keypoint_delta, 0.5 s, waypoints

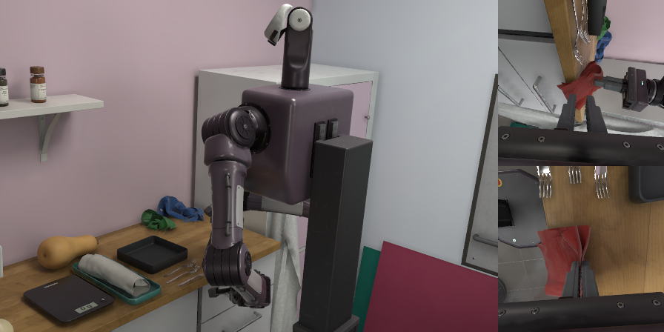R -40 778 1711, -6 100 0, -76 -5 65, 2. L -9 795 1542, -25 21 94, -5 -98 20, 14. Base. Camera 1708, 2 27 96, 100 -6 0

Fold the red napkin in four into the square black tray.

R490488508503500497497500503 L500500500 B500500500
